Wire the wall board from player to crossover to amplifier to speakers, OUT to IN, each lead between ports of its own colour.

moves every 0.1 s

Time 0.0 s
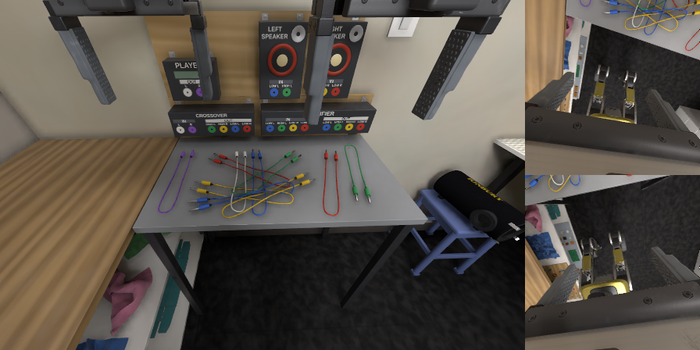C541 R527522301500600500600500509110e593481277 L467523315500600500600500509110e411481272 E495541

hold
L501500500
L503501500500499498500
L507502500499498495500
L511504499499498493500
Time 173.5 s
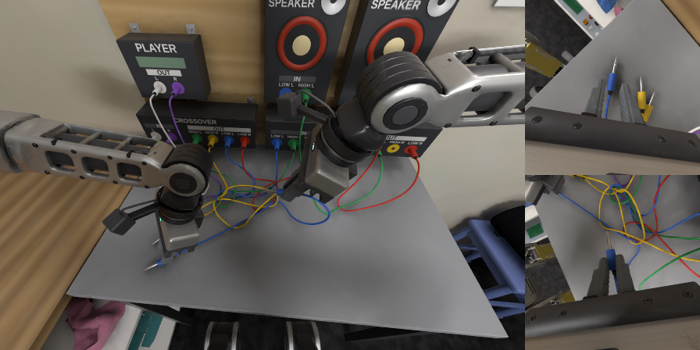C549 R510574306460591511525500597012e603516289 L450602288459588478453500588023e403534296 E500549

L498512499500500501500
L497516498
L497515498
L498511499
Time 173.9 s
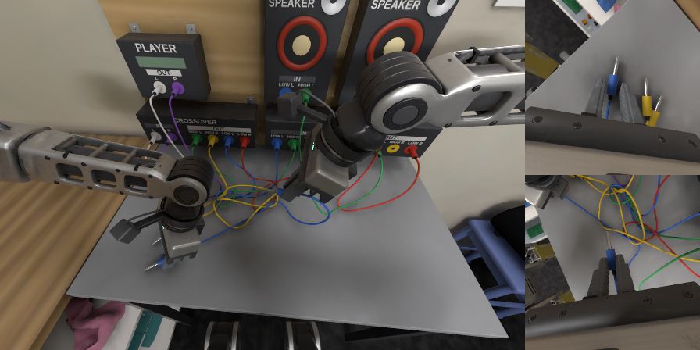C549 R510574306460591511525500597012e603516289 L449608288458588478453500588023e404537296 E500549

L499506500
hold
L500502500500500500477
hold
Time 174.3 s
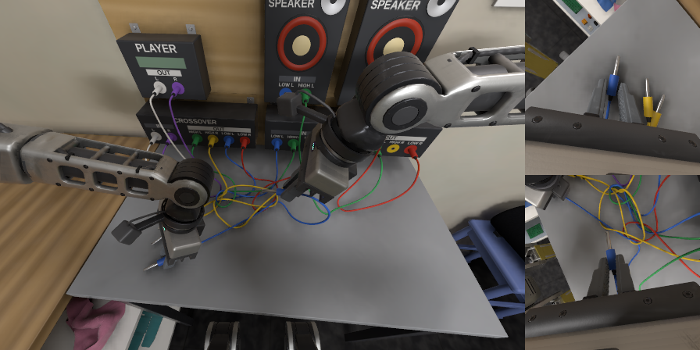C549 R510575306460591511525500597012e603517290 L449608288458588478453500588012e404538296 E500549

hold
hold
L499498500
L499492500
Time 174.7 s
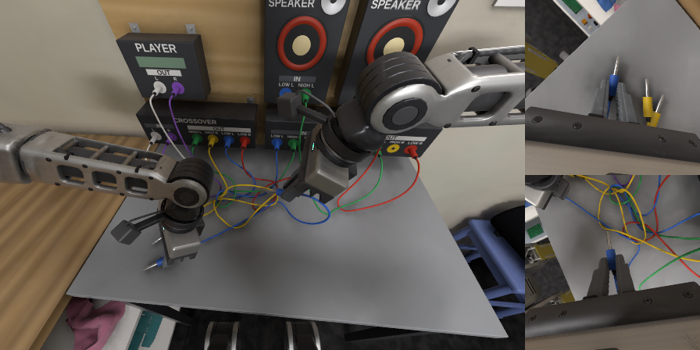C549 R510575306460591511525500597012e603516289 L449608288458588478453500588012e403538296 E500549

L500484500
L501478500
L500480500
L500490500
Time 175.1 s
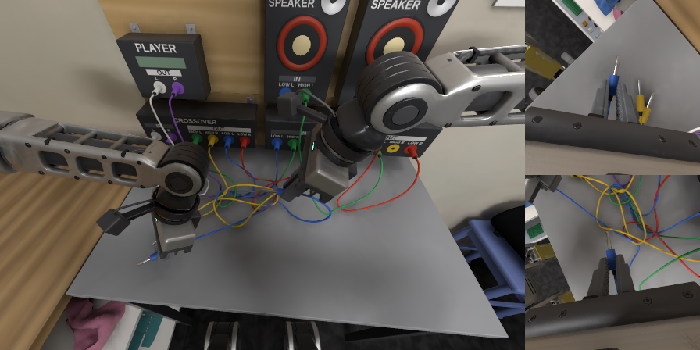C549 R510574306460591511525500597012e603516289 L449600288458588478453500588012e402534296 E500549

hold
L500500500
hold
L502495502500497500500
L506487505500492500500
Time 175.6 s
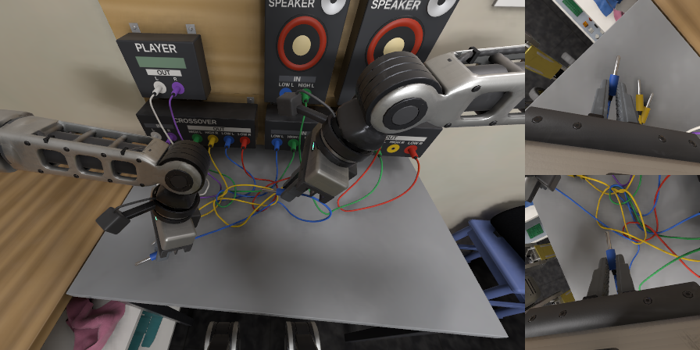C549 R510574306460591511525500597012e603516289 L449599288459588477451500587012e402533296 E500549

L512476509500484500500e503486503
Re500499500 L518465513500475500500e505472504
R504500501500503499500 L520462516501470499500e504471502
R512498504500509499500 L519467516501467499500e500480499
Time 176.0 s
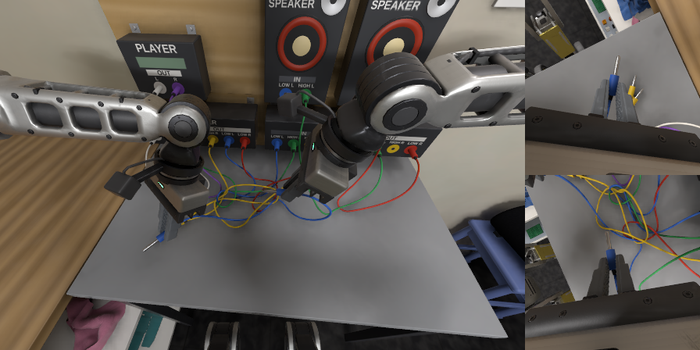C549 R511575306461591511527500596012e603516289 L456586293469588465425500566012e404524297 E500549

R522497506499517498500 L518473514500466500500
R533497509498524497500 L517477514500467500500
R541497511498529497500 L516480514501467500500
R545497512498531497500 L515481514501467500500e494492495
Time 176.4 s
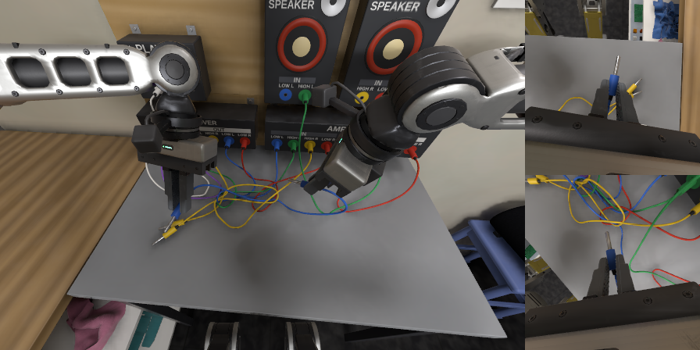C549 R524574309469593521557500582012e611516281 L464575299490589455402500521012e403521296 E500549

R547498513499530498500e521500471 L515482513501467500500e494490494
R548500514500529499500 L514483513501467500500e492491493
R548502514500527500500 L515484513501467500500e492497494
R548503514501526500500 L515484514501466500500
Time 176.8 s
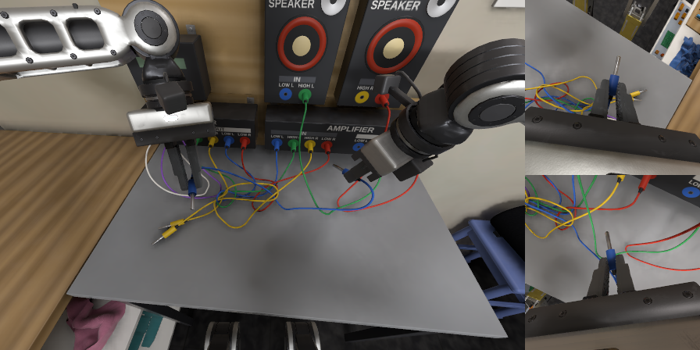C549 R545573315482593531587500550012e620517268 L470567305513590457404500472012e400517294 E500549

R547505517502525500500 L515485514500466500500
R545508521503525501500 L515486514501467501500
R538513528506525501500 L515488514501467501500e495490494
R527518535510523500500 L515489513501466500500e496490494
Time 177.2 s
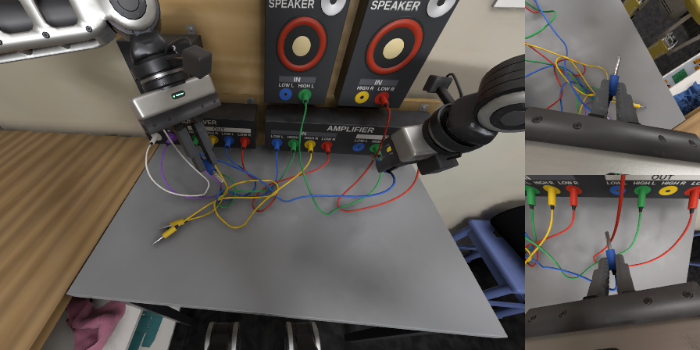C549 R564577325494591541599500514012e625522259 L477561311531590470430500429012e398515291 E500549

R510522533512519500500 L515491513500466500500e497488494
R492524524513514500500 L515492514500467501500
R485522518511508500500 L516492514500467501500
R489520515506503500500 L516493513500466501500
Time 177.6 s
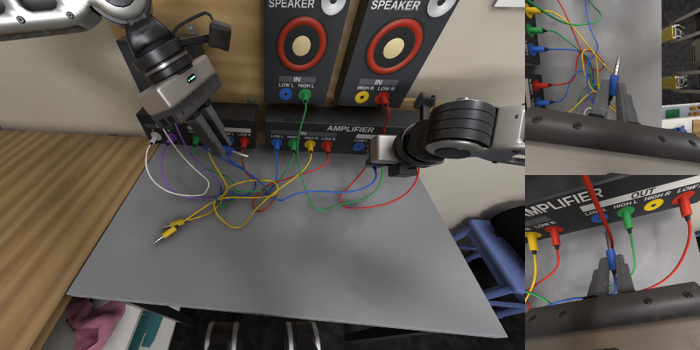C549 R564586336505583556600500492012e621525268 L484557317541591488473500404012e398509290 E500549

R496514512 L516493513500466500500
L516494514500466500500e510480500
R499501501 L516494514500466501500
L516494514500466501500
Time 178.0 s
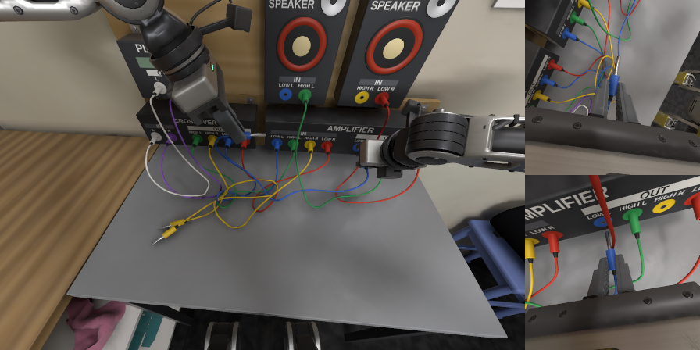C549 R563590339505582557600500491012e619526271 L491555323541591510523500403012e402501290 E500549

L517495514500466500500
L517495514500467500500e528475503
L517495516500466500500e533474503
L517496517500466500500e536477504
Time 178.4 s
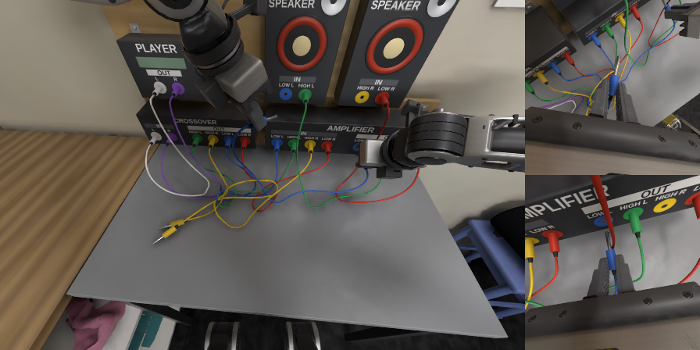C549 R563590339505582557600500491012e619526271 L498553330531591528567500426012e414491291 E500549

L518498519501466499500e540481504
L519500522502466499500e544485504
L521504525503467499500e549490505
L522508530504467499500e553497507
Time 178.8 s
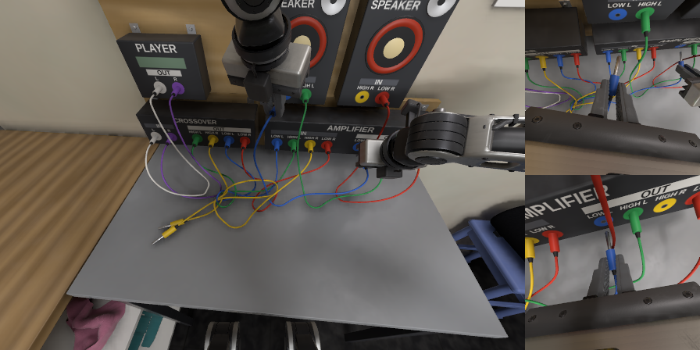C549 R563590339505582557600500491012e619526271 L506553339514590542595501467012e433484294 E500549

L518512530504474499500e544506508
L510515524502486499500e526511508
L503513515
L500506506
